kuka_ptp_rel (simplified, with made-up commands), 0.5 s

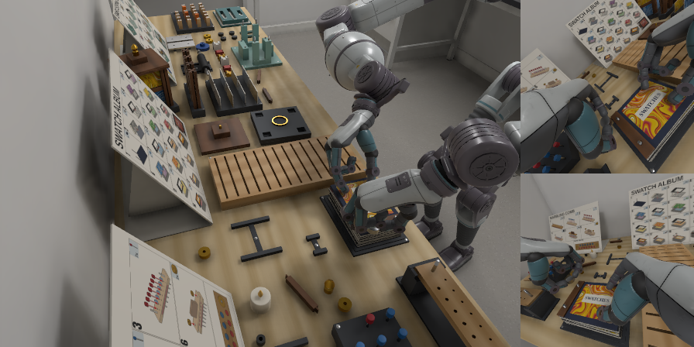R joints 89 28 -74 103 26 -54 107, 782 151 73, 12 70 -71, 98 -18 -1, 26, tips 22 26 153, 22 91 154, 9 54 92. L joints 121 54 -104 91 84 -41 10, 843 277 75, 0 0 -100, -87 50 0, 10, tips 25 -36 134, 27 -77 135, 9 -55 81. Torso joints 411. Base. Camera 1245 590 650, -33 -66 -67, -89 45 -1

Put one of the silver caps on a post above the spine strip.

R: GRIP(19.0)
R: SET_thumb({thumb_x 5.1, thumb_y 4.9, thumb_z -0.7})
R: SET_index({index_x 1.3, index_y -4.1, index_z 0.5})
R: SET_middle({middle_x 0.0, middle_y 0.0, middle_z -4.7})
L: PTP_REL {A1 -0.04, A2 -0.35, A3 0.04, A4 1.70, A5 -2.30, A6 -0.26, A7 3.12}
L: GRIP(0.0)
